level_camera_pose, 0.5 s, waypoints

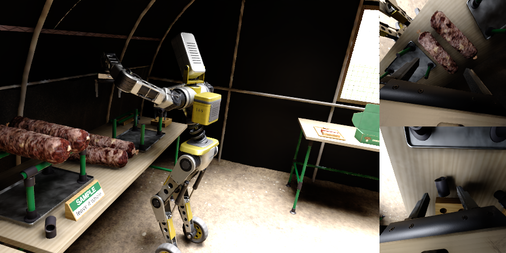R -174 633 2154, 0 100 0, -100 0 2, 68. L -421 344 1525, 0 100 0, -94 0 -35, 110. Base. Camera 732, 3 30 95, 99 -11 0
R457658789500600500400500502068 L395586631500600500406500465110 B500500500

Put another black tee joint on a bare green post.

R457672788500600500400500503052
